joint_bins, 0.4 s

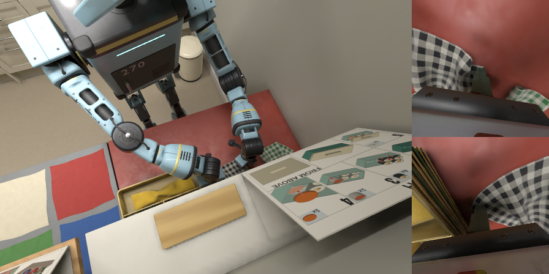R joints 87 -6 -99 38 -106 66 -117, 602 -5 15, 19 -4 -98, 22 98 1, 0. L joints 63 10 -36 58 30 -91 32, 596 183 14, 8 0 -100, -15 99 -1, 0. Torso joints 483. Base. Camera 650 -111 964, -26 21 -94, 54 84 4

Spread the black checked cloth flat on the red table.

127 135 131 148 132 143 176 0 124 142 122 142 143 119 107 1 128 128 128 128
